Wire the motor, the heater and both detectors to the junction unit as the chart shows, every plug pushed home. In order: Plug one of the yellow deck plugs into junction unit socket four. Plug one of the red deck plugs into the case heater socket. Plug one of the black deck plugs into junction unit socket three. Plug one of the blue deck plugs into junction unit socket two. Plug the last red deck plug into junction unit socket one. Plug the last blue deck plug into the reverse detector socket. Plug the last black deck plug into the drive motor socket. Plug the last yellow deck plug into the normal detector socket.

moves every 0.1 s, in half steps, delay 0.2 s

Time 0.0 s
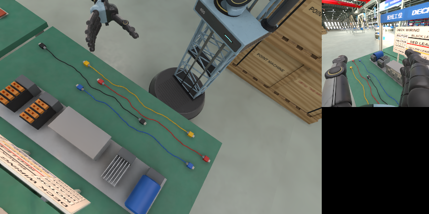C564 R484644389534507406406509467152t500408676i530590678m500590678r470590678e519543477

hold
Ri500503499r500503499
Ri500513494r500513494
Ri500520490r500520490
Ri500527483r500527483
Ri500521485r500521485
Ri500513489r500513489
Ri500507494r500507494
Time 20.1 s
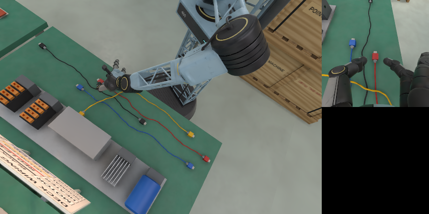C564 R471721383448572546561494579045t500465676i530622659m500533678r470624657e572576333

R495510503500508498500e456496517
R498504502500504500500e471492513
Re482494509
hold
R500500500
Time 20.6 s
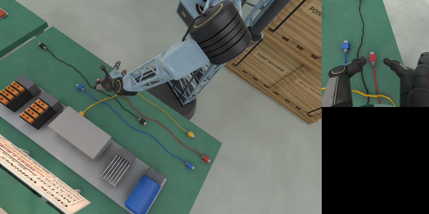C564 R470724385454572551569493572045t500465676i530622659m500533678r470624657e557574338

hold
hold
R493514503500502500500t500501500m500499500
R489528506t500502500i500503497m500498500e487528496
R486540508i500502498m500496499e483542493
R489540506t500507498i500499500m500489497r500497502e489540492
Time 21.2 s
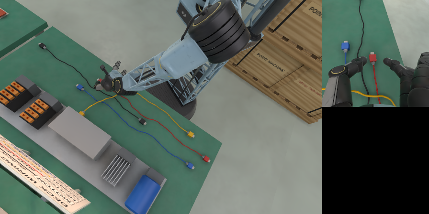C564 R469725385454572552570494571045t500465676i530622659m500533678r470624657e556574338

R493536503t500502500i500503497m500498500r500500499e489538494
R495530503t500505499i500503497m500494499r500499501e490530496
R498520502t500500501i500506494m500502502r500503498e494520497
R498510502t500503501m500498501e498512498
R500504500t500506501m500495501e505506497
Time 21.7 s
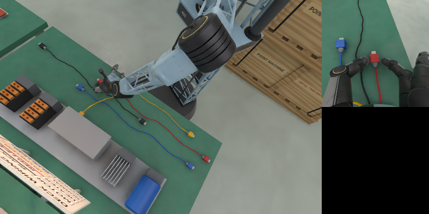C564 R467734387454572552570493571034t500469675i530619662m500526677r470623658e552583337

Rt500509500m500491500e502502498
R500500500t500511500m500495500e500500500
R500498500t500502499m500497499e498498502
R500486500t500508497i500503497m500484494r500498502e504484503
R502470500t500515493i500499500m500472487r500494505e505472505
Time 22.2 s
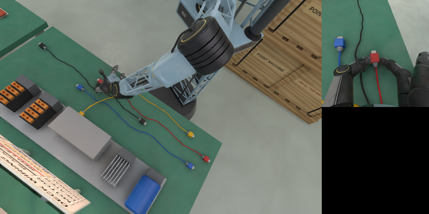C564 R467736387454572552570493571024t500475676i530619662m500522679r470624657e552585336

R502460498t500520491i500496503m500468484r500491508e507462507
R502462498i500495504m500469485r500492507e505462509
R502474498500502498500t500520492i500496503m500469486r500492506e501474508
R500484498i500498502r500493505e501484504
R500492500i500498501r500495503e500494502
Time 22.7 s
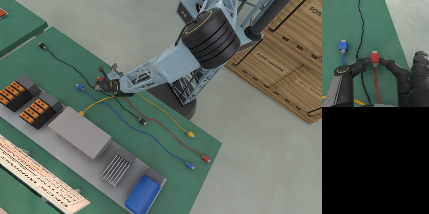C564 R467729387454572552570494571020t500477675i530612668m500520677r470617664e553578337

Re502496500
hold
Ri500502499r500504498
hold
R502492498500496500500
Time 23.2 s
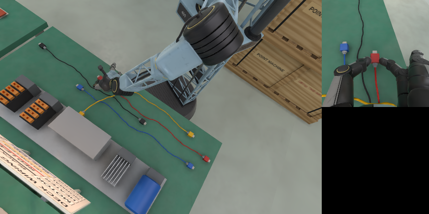C564 R467727386455573552570493571020t500477675i530605672m500520677r470603673e554576338

R505476497500492500500
R513462486500484500500t500520492r500499500
R528454466500476500500
R541460450500470500500r500498501
R549470441500466502500r500495503e621496472
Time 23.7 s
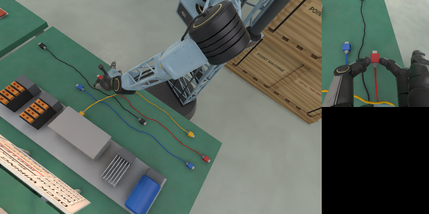C564 R468723385452573549566493574020t500477675i530607671m500520677r470607671e558573337

R549482441500464502500e631518470
R546488443500464500500e641534470
R544488447500466500500
R544488447500466500500
R544490447498466500500e650566489
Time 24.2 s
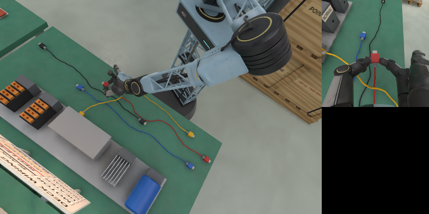C564 R479716371440573533542493590020t500477675i530607671m500520677r470602674e588573331

R544490445498466500500e646572499
R545492441498464502500e645584509
R549494438500462500500e647588517
R552496434500460500500e640594526
R550500434500458500500e626596532
